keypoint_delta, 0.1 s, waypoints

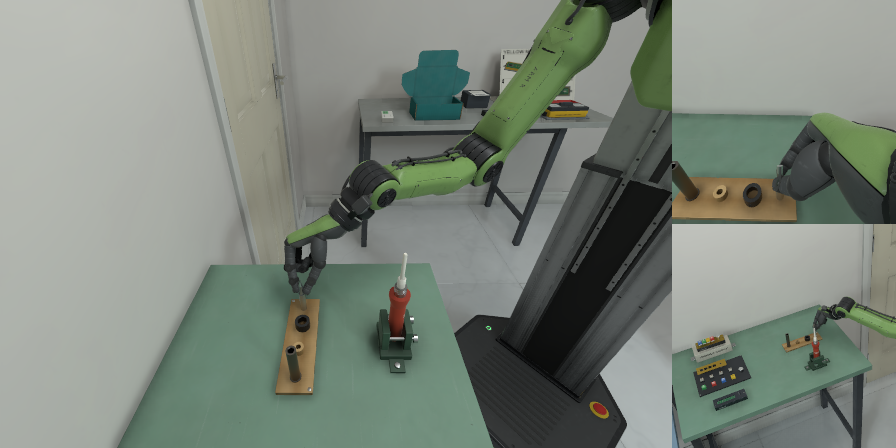R -72 408 388, -14 85 -51, -96 0 27, 0, tips 15 37 125, 16 55 126, 6 44 73, -10 40 65. Base. Camera 473, -1 57 82, 100 2 0

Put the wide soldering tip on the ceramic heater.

R500498499501500501501500501t502511497i502490497m500500497r500500497 B500500500
